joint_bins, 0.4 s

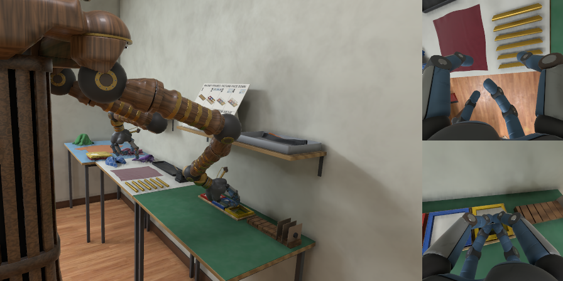R joints 13 74 -127 83 21 -79 -105, 808 -90 67, 75 -33 -57, -64 -60 -48, 2, tips 0 -11 178, 12 0 178, 0 11 178, -11 0 178. L joints -16 67 98 115 -47 -86 19, 543 629 195, 30 17 -94, 49 -87 0, 123, tips 0 83 179, 70 0 179, 0 -60 179, 13 0 156. Torso joints 381. Base. Camera -209 -1042 627, 65 74 -17, 76 -65 5

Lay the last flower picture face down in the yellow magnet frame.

128 127 129 127 128 129 127 0 129 128 128 128 128 128 129 128 127 129 127 127 128 128 128 128 128 128 128 161 128 128 128 128 128 128 128 128 128 128 128 128 128 128 128 128
